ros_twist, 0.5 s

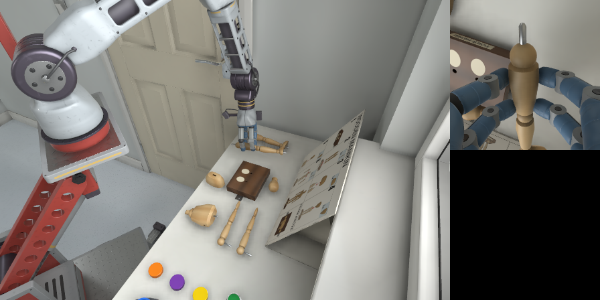R 685 -96 77, -11 -25 -96, 65 71 -26, 23, tips 18 -20 147, 18 19 147, -18 15 146, -18 -17 146. Base. Camera 256 -751 774, 33 66 -67, 86 -50 -7

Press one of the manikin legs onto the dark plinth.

twist: {linear: {x: -0.072, y: -0.084, z: 0.112}, angular: {x: -0.01, y: 1.12, z: 0.76}}
gripper: {position: 0.008}
thumb: {thumb_x: 0.000, thumb_y: 0.000, thumb_z: 0.000}
index: {index_x: 0.000, index_y: 0.000, index_z: 0.000}
middle: {middle_x: 0.000, middle_y: 0.000, middle_z: 0.000}
ring: {ring_x: 0.000, ring_y: 0.000, ring_z: 0.000}
cmd_vel: {linear: {x: 0.000, y: 0.000}, angular: {z: 0.000}}
